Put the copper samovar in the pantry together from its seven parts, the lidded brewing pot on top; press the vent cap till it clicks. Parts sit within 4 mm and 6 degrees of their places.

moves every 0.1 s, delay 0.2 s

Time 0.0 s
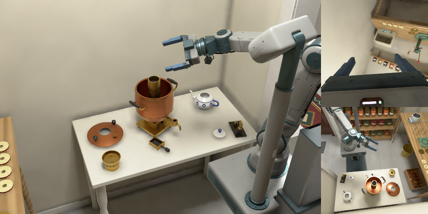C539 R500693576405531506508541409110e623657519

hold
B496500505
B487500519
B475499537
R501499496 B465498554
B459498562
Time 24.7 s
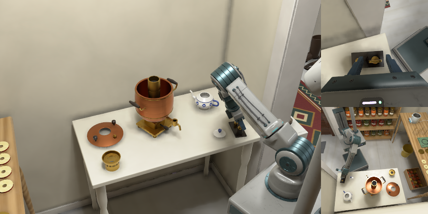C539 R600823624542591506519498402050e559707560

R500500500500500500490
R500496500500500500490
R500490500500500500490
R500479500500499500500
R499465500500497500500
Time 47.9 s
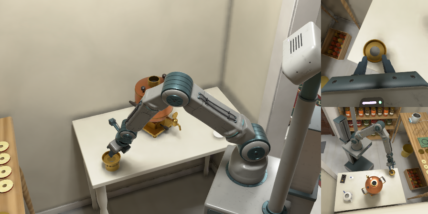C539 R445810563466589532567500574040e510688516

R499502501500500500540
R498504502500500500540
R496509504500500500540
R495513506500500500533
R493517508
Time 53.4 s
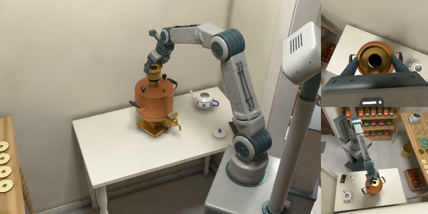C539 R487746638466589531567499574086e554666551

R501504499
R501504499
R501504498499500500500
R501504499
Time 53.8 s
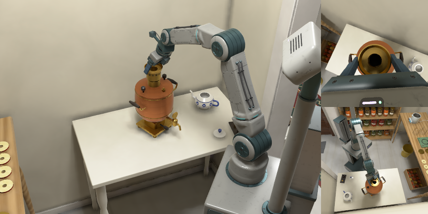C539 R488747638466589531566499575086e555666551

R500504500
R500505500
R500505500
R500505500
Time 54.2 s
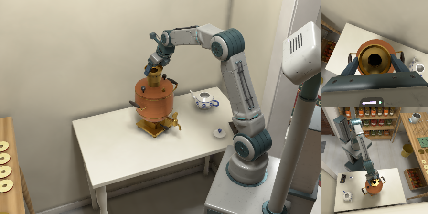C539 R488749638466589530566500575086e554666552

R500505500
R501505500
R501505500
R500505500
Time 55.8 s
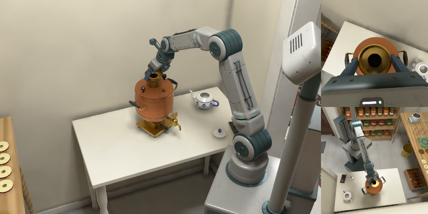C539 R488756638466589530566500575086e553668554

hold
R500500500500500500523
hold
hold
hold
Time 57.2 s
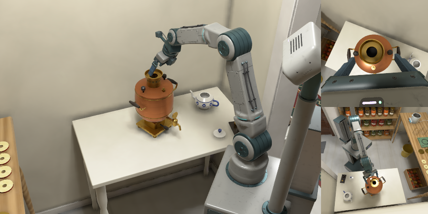C539 R499744635467589530566499575109e561662546

R547515515497498496500
R544521516498498497500
R542525517498498496500
R541528518498498496500
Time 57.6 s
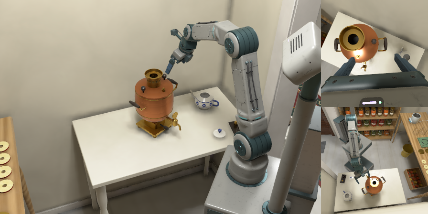C539 R519749641470592526563499577109e566662549

R539531518497498496500
R538532518497498496500
R536532518498498496500
R535534518498498496500
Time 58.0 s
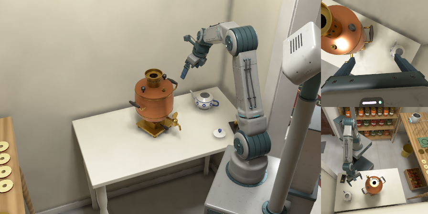C539 R536762649475595521560499580109e568666559

R534535518497498496500
R533536518497498496500
R532537517498498496500
R531537517498497496500
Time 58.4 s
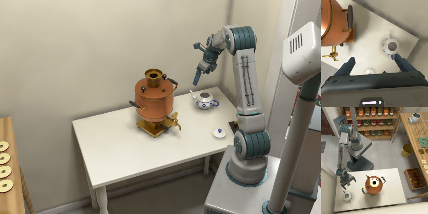C539 R551777656479597516558499582109e570674572

R530538517497497496500
R529539517497498496500
R528540516497498496500
R526540515497497496500
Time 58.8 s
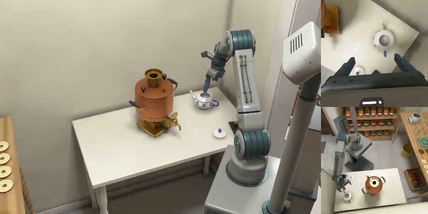C539 R564794664484598511554499584109e573685586

R520536513498498497500
R514530510499499498500
R508521506
R504514503
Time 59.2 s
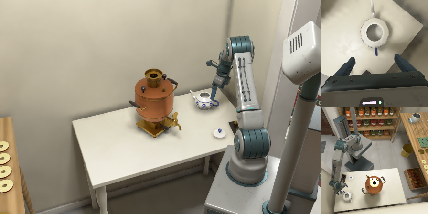C539 R573810669488599506551500586109e576697596

R501506502
hold
R500499500
hold
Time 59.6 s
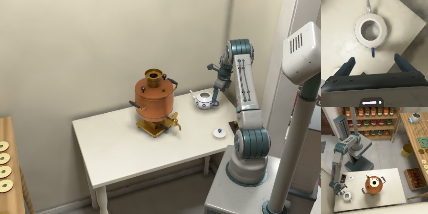C539 R574813670489599507552500586109e576700598

R500501500500500500460
R499505499500499500460
R498511499500499500460
R498520499500499500469
R497528499499499500500
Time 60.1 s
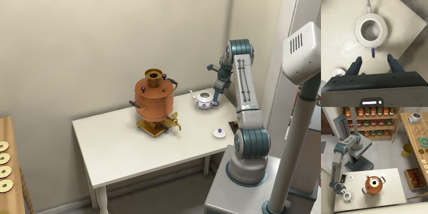C539 R574816670489599507551500586061e576701598

R496529500
R496525501
R497518501
R499512501
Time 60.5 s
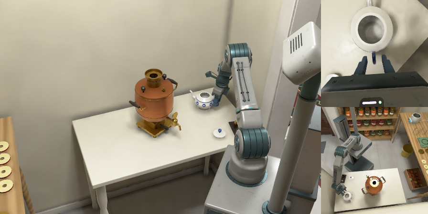C539 R573827670489599505550501587040e576709603

hold
R500501500
hold
hold
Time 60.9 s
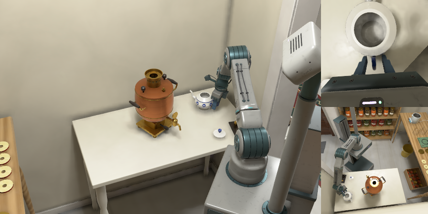C539 R572831670489599506550501587040e576711604

R500500500500499500460
hold
hold
hold
R500499500
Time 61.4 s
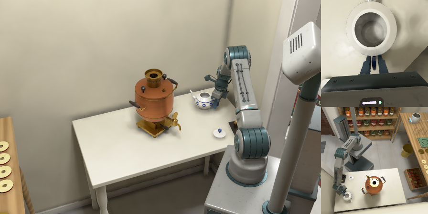C539 R572831670488599505549501587008e576711604

R500494500
R500486500500501500500
R497472499501503500500
R494459497501505501500
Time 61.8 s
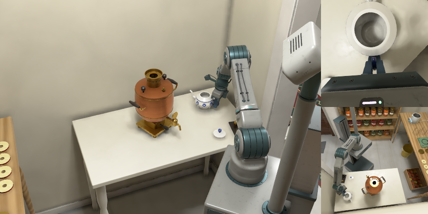C539 R572828670489599505550501587009e576709603

R490451495500510501500
R486449493500515501500
R480449492500518501500
R478450490500518501500
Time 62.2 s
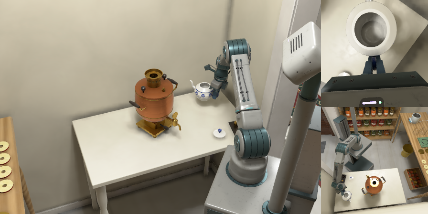C539 R568809669490599508562500578009e571696595

R476452489500518500500
R475453489500519500500
R473454488500519501500
R472456486500518501500
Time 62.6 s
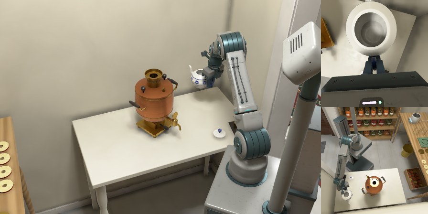C539 R558788664493599510582500558009e563684582

R470457486500518500500
R468458485500518500500
R467460485501518501500e482487473
R467461484501519501500
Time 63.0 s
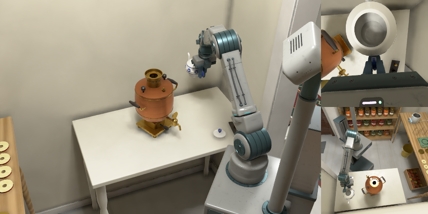C539 R545769658496599511595500532009e555676570

R465462483500519500500
R464464483500518500500
R463466482501518501500
R462467481501518501500
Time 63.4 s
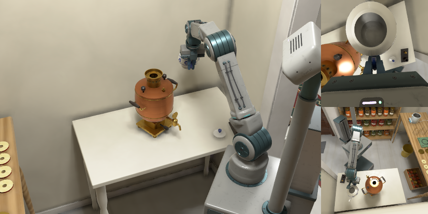C539 R530753651500599512600500504009e548672560

R461469480500518500500
R460472480500518500500
R459475479500519500500
R457478477500519500500
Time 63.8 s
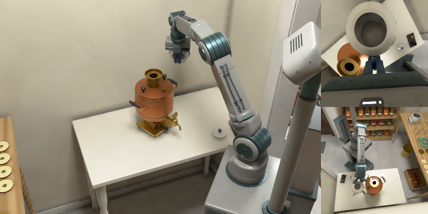C539 R513739642503599512597500476009e542672553

R456484477501518500500
R454489476501518501500
R455497475500518501500
R457506476500517500500
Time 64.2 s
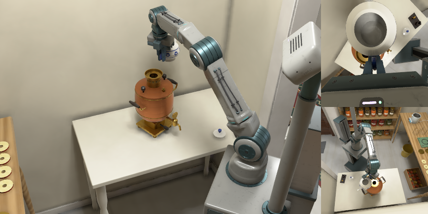C539 R494732632507599511586500449009e534675549

R465517481500512500500
R476523487500507500500
R488520493501504500500
R495514497
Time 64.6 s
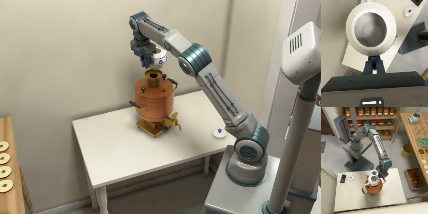C539 R478738624508599509575500434009e525680547

R499506499
hold
hold
hold
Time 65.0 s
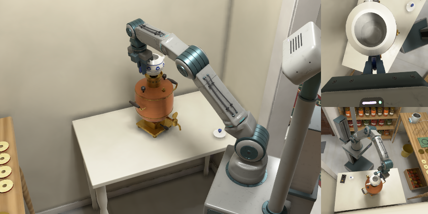C539 R477742623508599509574500433009e524681546

R501500501
R501501502500501499500
R501502503
R501503503500501499500
R501503503
R501502503501501499500
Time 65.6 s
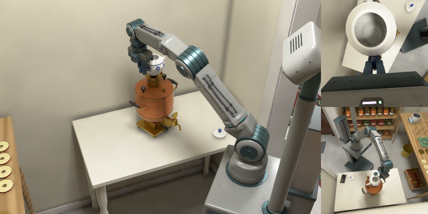C539 R477743624509599509573499432009e523682547

R500502502
R500504501
R500505500
R501505500
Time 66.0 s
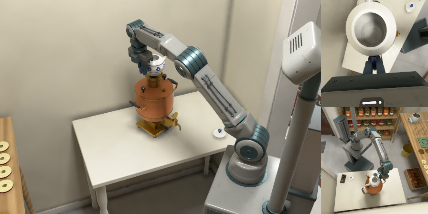C539 R477745625510599509572499431009e523682548

R501504500
R500504500
R500505500
R500505500
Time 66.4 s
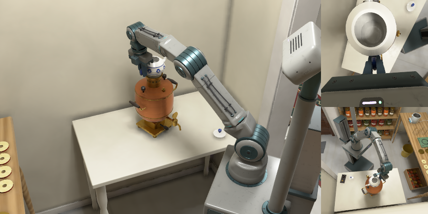C539 R478747625510599509572499431009e522683548

R501504500
R501504500
R500505500
R500499500
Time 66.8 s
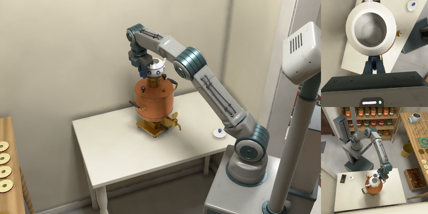C539 R478749625510599509573499431009e522683547

hold
hold
hold
hold
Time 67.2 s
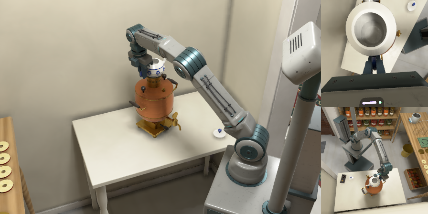C539 R477749625510599509573499431009e522683548

hold
R501500500500500500531
hold
R500500500
hold
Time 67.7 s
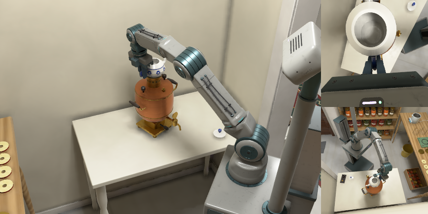C539 R478749625510599509572499431038e522683548

R499497499
R499490499
R499479498
R498467497
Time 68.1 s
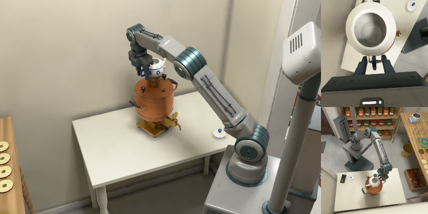C539 R477748625510599509572499431040e522683548

R501459498
R509457502500500499500
R521463506501501498500
R533474508502501498500
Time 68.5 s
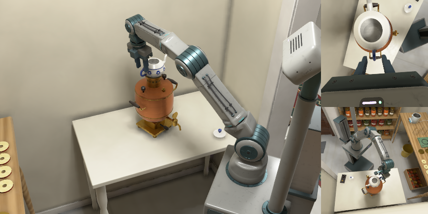C539 R478731624510599509573499431040e525681548

R542488507502501498500
R548503504502501497500
R549516502502501497500
R548524500502501497500
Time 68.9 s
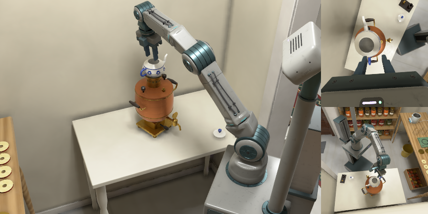C539 R493724627513598512571499430040e533673545

R545529498503500497500
R542532496503500497500
R539535495502501497500
R538537495502501497500
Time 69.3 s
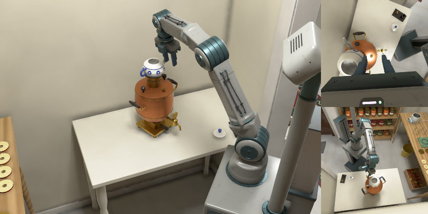C539 R513736627517597515571498430040e543666538

R536538494502501498500
R535539493502501498500
R534540493503501497500
R532542493
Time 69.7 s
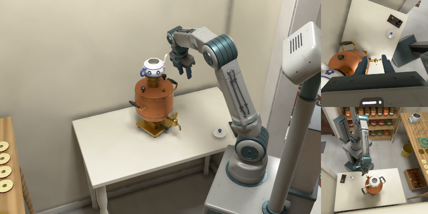C539 R530752624521596518570498428040e547664536

R530542492502501498500
R530543493502501497500
R529544493502501497500
R529544494502501498500
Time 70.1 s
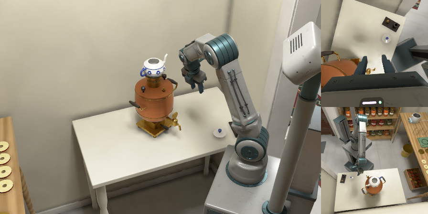C539 R544771621525595521569498428040e545665538

R528544494502500499500
R527545494502500498500
R525546495502501498500
R524546497502501498500
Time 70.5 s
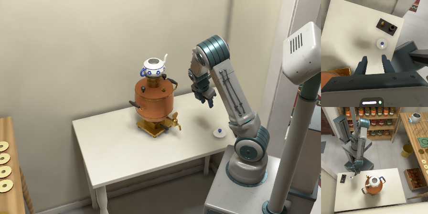C539 R556791618528593523568498427040e538671546

R522542499502500499500
R517536500
R512527501501500500500
R508518503
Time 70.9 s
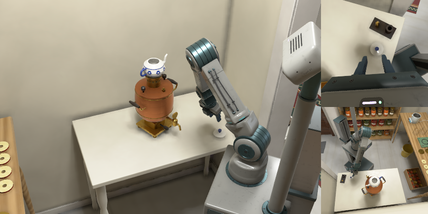C539 R566810617530592526568498426040e532682560

R504510502
R501503501500500500500
hold
hold
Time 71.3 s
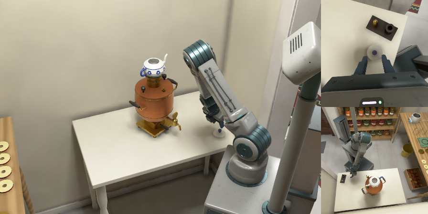C539 R569817617530592526568499426040e531686565

R500500500
R501503500
R501507501
R503514503
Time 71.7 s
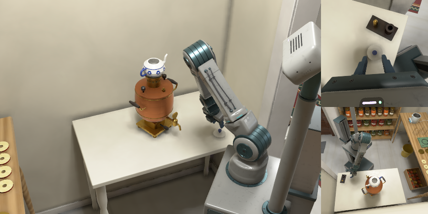C539 R569817617530592526568499426040e531686565

R505521505
R507524506
R507522506
R505517504
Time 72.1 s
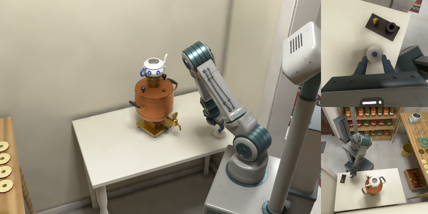C539 R571824619531592526568498426040e530693572

R503511503
R502506502
hold
hold
